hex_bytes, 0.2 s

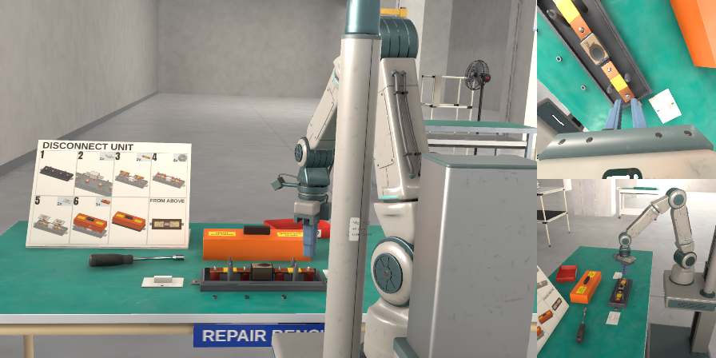R 109 407 1313, 0 100 0, 38 0 92, 16. Base. Camera 1339, 1 18 98, 100 -4 0

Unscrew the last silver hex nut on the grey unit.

7FA81383080980584DDAC800800800
